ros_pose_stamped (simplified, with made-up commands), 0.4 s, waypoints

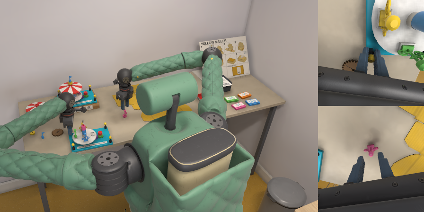R 688 -157 81, 0 0 -100, 42 -91 0, 31. L 684 188 33, 0 0 -100, -91 41 0, 13. Camera -625 568 1155, 65 -49 -58, -56 -83 6
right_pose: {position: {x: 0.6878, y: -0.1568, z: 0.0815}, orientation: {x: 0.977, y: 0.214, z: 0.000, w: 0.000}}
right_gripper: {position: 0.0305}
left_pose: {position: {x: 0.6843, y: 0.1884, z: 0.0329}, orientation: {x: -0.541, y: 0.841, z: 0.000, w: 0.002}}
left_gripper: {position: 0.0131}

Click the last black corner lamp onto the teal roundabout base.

right_pose: {position: {x: 0.6886, y: -0.1562, z: 0.0809}, orientation: {x: 0.977, y: 0.214, z: -0.002, w: 0.000}}
left_pose: {position: {x: 0.6860, y: 0.1886, z: 0.0321}, orientation: {x: -0.542, y: 0.840, z: 0.002, w: -0.003}}
left_gripper: {position: 0.0000}
